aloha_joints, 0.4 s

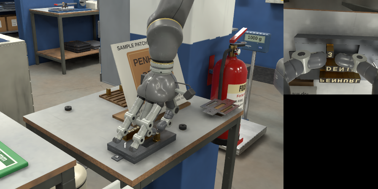R joints 12 29 11 131 -21 21 -47, 468 -12 45, 4 0 -100, 58 81 3, 13, tips 0 -19 158, 30 123 158, 0 17 161, -30 121 160. Torso joints 792. Base. Camera 418 760 446, 11 -93 -35, -99 -12 1
[0.202, 0.515, 0.186, 2.281, -0.371, 0.372, -0.822, 0.08, 0.000, -0.019, 0.158, 0.030, 0.123, 0.158, 0.000, 0.017, 0.161, -0.030, 0.121, 0.160, 0.792, 0.000, 0.000, 0.000]

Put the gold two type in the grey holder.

[0.226, 0.520, 0.224, 2.144, -0.381, 0.536, -0.899, 0.08, 0.000, -0.020, 0.158, 0.030, 0.124, 0.157, 0.000, 0.017, 0.160, -0.030, 0.125, 0.157, 0.792, 0.000, 0.000, 0.000]
